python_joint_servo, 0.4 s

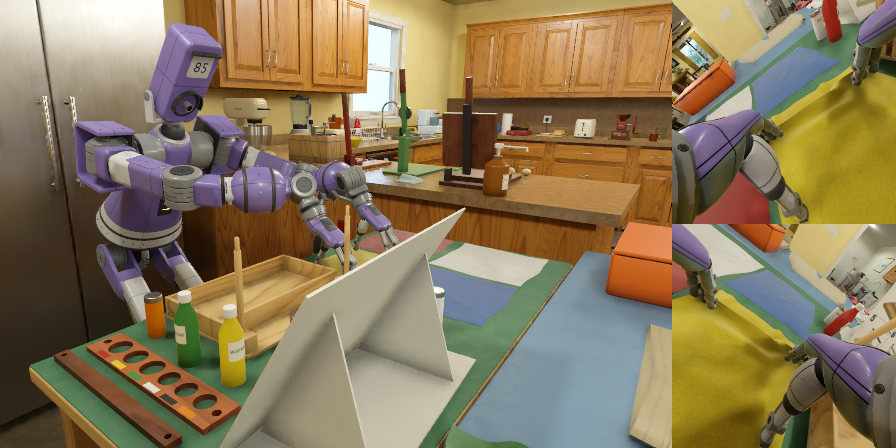R joints 113 -1 -82 52 48 -70 58, 680 71 17, -5 0 -100, 100 -1 -5, 96, tips 15 -12 123, 21 106 124, 4 112 124, -12 107 121. L joints 96 39 -54 74 49 -70 28, 681 249 17, -5 0 -100, -100 0 5, 96, tips 15 12 123, 21 -106 124, 4 -111 124, -12 -106 122. Torso joints 318. Base. Camera 1345 -767 424, -60 76 -26, 79 62 1
right.servo_j([1.969, -0.026, -1.435, 0.905, 0.846, -1.221, 1.017])
right.gripper.move(0.096)
right.move_thumb(0.015, -0.012, 0.123)
right.move_index(0.021, 0.106, 0.124)
right.move_middle(0.004, 0.112, 0.124)
right.move_ring(-0.012, 0.107, 0.121)
left.servo_j([1.676, 0.673, -0.935, 1.299, 0.854, -1.229, 0.488])
left.gripper.move(0.096)
left.move_thumb(0.015, 0.012, 0.123)
left.move_index(0.021, -0.106, 0.124)
left.move_middle(0.004, -0.111, 0.124)
left.move_ring(-0.012, -0.106, 0.122)
torso.move(0.318)
base.move(0.000, 0.000, 0.000)

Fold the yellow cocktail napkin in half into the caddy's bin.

right.servo_j([1.979, -0.027, -1.421, 0.901, 0.865, -1.240, 1.000])
right.move_middle(0.004, 0.114, 0.124)
left.servo_j([1.689, 0.674, -0.934, 1.308, 0.866, -1.265, 0.487])
left.move_thumb(0.015, 0.012, 0.122)
left.move_middle(0.004, -0.112, 0.125)
left.move_ring(-0.012, -0.107, 0.122)
